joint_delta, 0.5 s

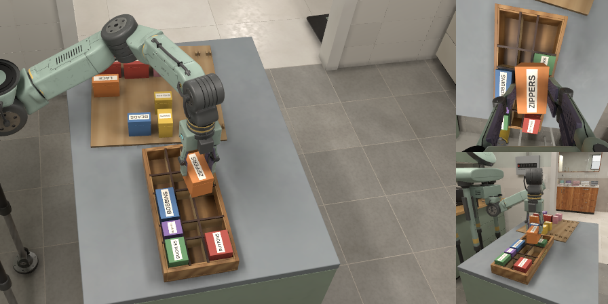R joints -14 113 77 82 -112 -105 8, 680 -273 1031, -1 0 -100, 99 14 -1, 53. Torso joints 607. Base. Camera 462 -1129 2136, 21 61 -76, 97 -23 8

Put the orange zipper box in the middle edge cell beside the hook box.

R561467533449550523593492 B500500500
